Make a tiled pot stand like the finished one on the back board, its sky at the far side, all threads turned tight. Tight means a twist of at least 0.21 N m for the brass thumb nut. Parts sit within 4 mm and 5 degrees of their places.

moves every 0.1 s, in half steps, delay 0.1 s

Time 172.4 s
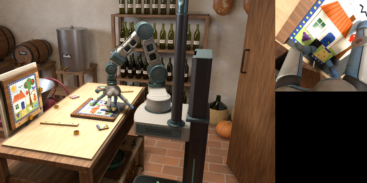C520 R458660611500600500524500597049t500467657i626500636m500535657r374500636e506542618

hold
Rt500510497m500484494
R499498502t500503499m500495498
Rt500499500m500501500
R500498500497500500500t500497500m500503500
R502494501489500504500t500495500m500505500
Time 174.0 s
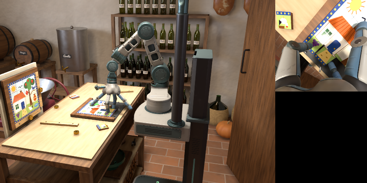C520 R456658604495598481524520595079t500451657i624500638m500549657r376500638e509542621

R499500494
Rm500497500
R498500499
Rm500496500
Rm500495500
R500500500
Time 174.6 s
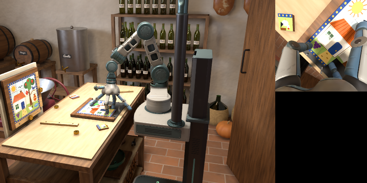C520 R456658602495598481524520595081t500451657i624500638m500551658r376500638e508542620

R502498507503500500500m500495500
R505494514506500499500m500494499
R503476512
R502458501503500500500m500500499
R496464476504490498500m500502500
R489482449507478498500
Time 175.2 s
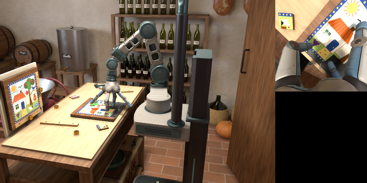C520 R456653604495599483524517595075t500451657i624500638m500546657r376500638e513541620

R481494420508464499500
R480498398511456499500m500501500
R479500384513450500500
R477502380512448501500
R479502390510452503500
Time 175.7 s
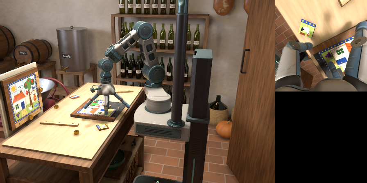C520 R452650583501600492492508599078t500451657i624500638m500548657r376500638e503541613

R484504404510458503500
R488506427508468503500e467514451
R491508450503478502500
R497504478502488501500
R498502493
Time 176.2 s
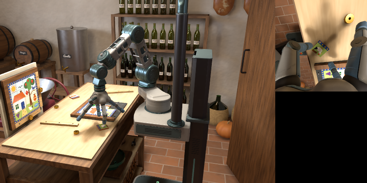C520 R448652561501600500460500592078t500451657i624500638m500548657r376500638e491544600

R498500499
hold
R500504500t500505500m500496500
R502530501
R503554502500502500500t500505500m500496500
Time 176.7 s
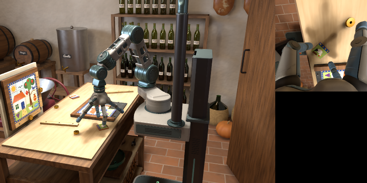C520 R448652559500600500456500590076t500452657i624500638m500547657r376500638e490545599

R502550501t500505500m500496500
R500532500t500505500m500496500
R500516500t500505500m500496500
R500508500t500505500m500496500
R500504500t500505500m500496500
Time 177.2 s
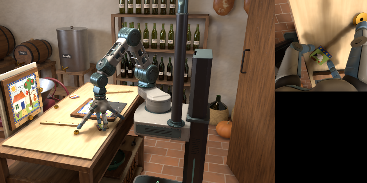C520 R448662559500600501457500590063t500460657i624500638m500542657r376500638e486547595

Rt500505500m500496500
Rt500505500m500496500
Rt500505500m500496500
Rt500501500m500499500
Rt500506498i498500502m500491498r503500503
Rt500511496i494500505m500482494r506500505
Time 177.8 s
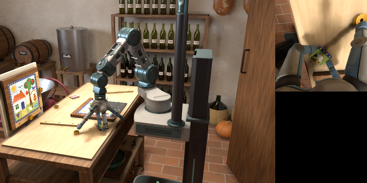C520 R448662559500600500457500590053t500465658i624500638m500537657r376500638e486547595

Rt500515494i493500506m500477491r507500506
Ri493500505r507500505
Rt500515494i493500505m500477491r507500505
Rt500513496i505500495r495500495
Ri508500493r492500493
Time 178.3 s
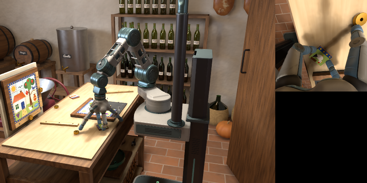C520 R448663559500600500457500590049t500468656i615500645m500536657r385500645e486547595

Rm500481493
Rt500511497i505500496r495500495
Ri503500497
Ri503500497
Rm500480493r497500498
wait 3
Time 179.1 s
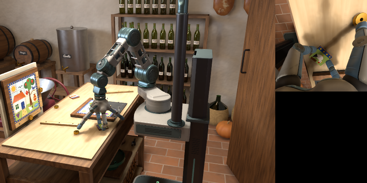C520 R448662559500600500457500590049t500468657i624500638m500536657r375500637e486547595

R502480501
R502456504500496500500
R505440519500478500500
R509444540500458500500
R513464561500434500500
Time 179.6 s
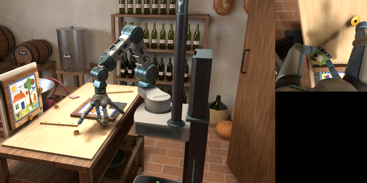C520 R449653562500600500448500585049t500467657i624500638m500535657r375500637e490544599

R519488580501416498500
R520498589501406498500
R521500593500402500500
R523500594502400501500
R521500593502400501500
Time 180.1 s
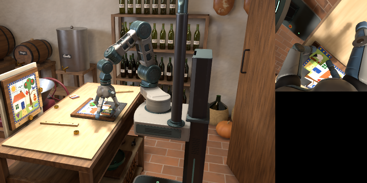C520 R454650584500600499402500521049t500467657i624500638m500535657r375500637e502540611

R521500593503400500500
R521500593503398500500
R521500593503398500500
R521500593503402500500
R519504586503410500500
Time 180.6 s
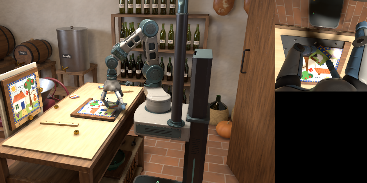C520 R460650609499600499425499434049t500467657i624500638m500535657r375500637e513539619

R517506576501420498500
R511506557501438498500
R508506539502458501500
R505504519502478501500
hold
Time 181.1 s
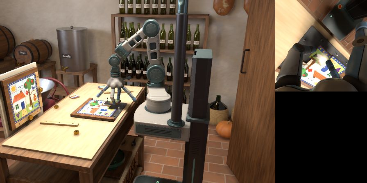C520 R463652625500600499474499403049t500467657i624500638m500535657r375500637e517539622

hold
hold
R498518499
R497538498
R497540500
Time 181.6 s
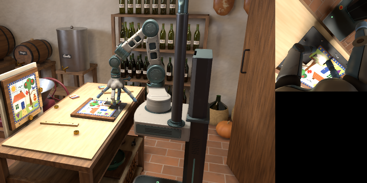C520 R463655625500600500475500403049t500467657i624500638m500535657r375500637e516539622

R500528500e482512504
R501516498502500501500
R500508500
R492502501
R490500503
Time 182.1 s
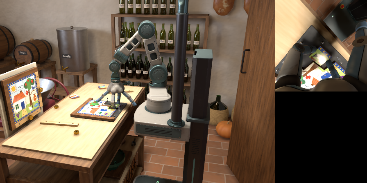C520 R463660625500600500475500403049t500467657i624500638m500535657r375500637e510541622

R493500502
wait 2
Rt500509497i502500498m500485495r499500499
Rt500503499i501500500m500495498
R500498500t500499500i501500500m500501500r501500500
R500498500497500500500t500497500i499500501m500503500r501500501
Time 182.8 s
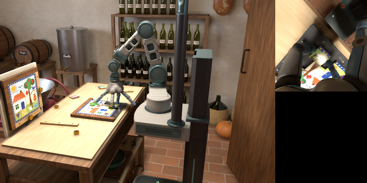C520 R462660625500600500475500403050t500467657i625500637m500536657r375500637e509541622

R500494503489500501500t500495500i501500499m500505500
R500492503479500504500t500485500i499500500m500513500
R502490501474500508500t500487500m500510500
R499490494474500508500t500492500
R495494484t500499500
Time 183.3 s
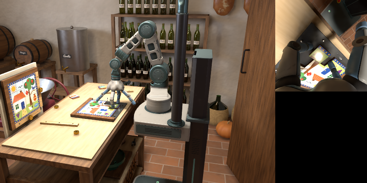C520 R462659625497599488475487404075t500453658i624500638m500547657r376500637e512541625

R492498474494500501500i501500500
R490500467
R492500468
R492500474
R493500479
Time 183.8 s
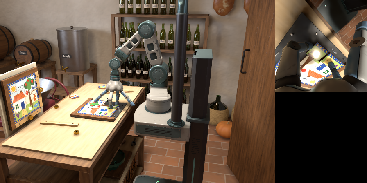C520 R460658618495598481476480405078t500451658i624500638m500549657r376500637e511541625

R495500486
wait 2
R500500497t500503499
hold
Rt500504499
R500500500
R502498507503500500500t500505499
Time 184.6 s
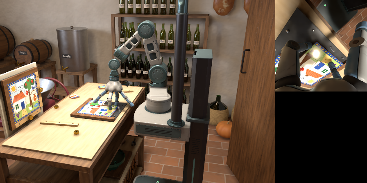C520 R459658616495598481475481405080t500449657i624500638m500549657r376500637e511541624

R503492512506500499500t500505500
R503474512t500504500
R500458510t500500501
R493464525501496498500t500498500
R483482548503492500500
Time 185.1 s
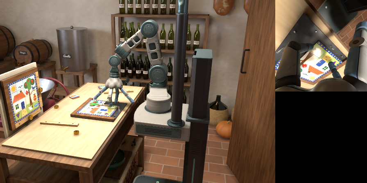C520 R459652618495599484476483404076t500454657i624500638m500549657r376500637e515540624

R471496576504488498500t500498500
R466500595504484498500
R462500607506482499500
R461500612507480501500e460528542
R460500613507480501500
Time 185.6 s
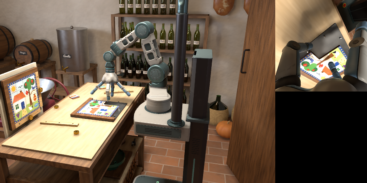C520 R451650642499599486489486402078t500452657i624500638m500549657r376500637e508542630

R460500613507482501500
R458500612507482501500
R458502612507480501500
R460500613507480501500
R458500612507480501500
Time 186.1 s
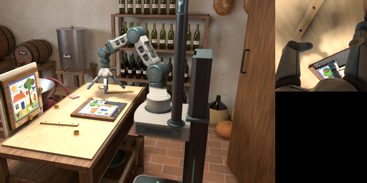C520 R441650672501600491508491401078t500452657i624500638m500549657r376500637e496551643

R458500612509482502500
R457502614508482503500
R457500614508480503500
R458502612508480503500
R461504602506482502500
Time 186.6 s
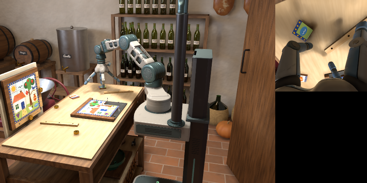C520 R430650702501600496526496403078t500452657i624500638m500549657r376500637e483565657

R466506590506486502500
R472508569506490502500
R479506547506492502500
R487504523
hold
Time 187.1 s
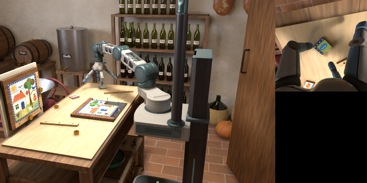C520 R424652721500600499536499407078t500452657i624500638m500549657r376500637e471584666

hold
hold
hold
hold
R499528502t500505500m500496500
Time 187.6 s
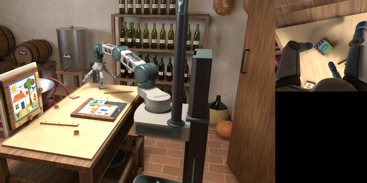C520 R423652721500600500536500407078t500452657i624500638m500549657r376500637e470585666

R499556504
R499554502500502500500t500505500m500496500
R500532500t500505500m500496500
R500516500t500505500m500496500
R500510500t500505500m500496500
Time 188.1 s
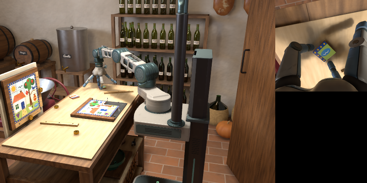C520 R423662722500600500535500406066t500459657i624500638m500544657r376500637e470588667

Rt500505500m500496500
Rt500505500m500496500
Rt500505500m500496500
Rt500505500m500496500
Rt500505500m500496500
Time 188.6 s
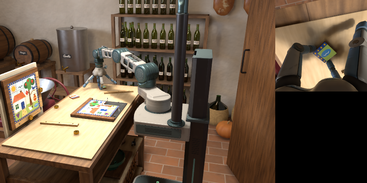C520 R423662722499600500535500406055t500465657i624500638m500539657r376500637e470589667

Rt500501500m500496500
Rt500503499i499500501m500495499r501500501
Rt500509496i497500503m500486495r504500503
Rt500515494i493500506m500478492r506500505
Rt500515494i493500506m500477491r507500505
Rt500513496i503500497m500478492r495500496
Ri503500497
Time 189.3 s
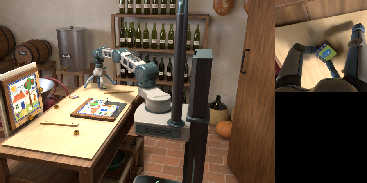C520 R423663722500600500535500406049t500469657i618500643m500537657r382500642e470589667

hold
Ri503500497r497500497
Ri504500496r497500497
Ri504500496
Rr497500497
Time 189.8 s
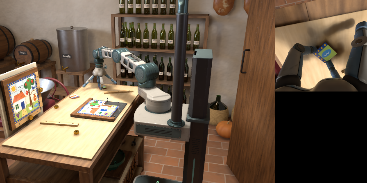C520 R423663722500600500535500406049t500469657i624500637m500537657r373500635e470589667

hold
hold
hold
R499480502
R501456498500502500500
R510440477500516500500e521450489
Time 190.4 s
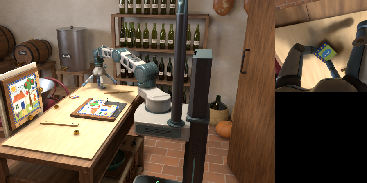C520 R423660722500600500535500406049t500468657i626500636m500537657r371500633e470588667

R524442453500532500500
R538462431500552500500
R547484410498566499500
R553496397498574499500
R555498393498576499500
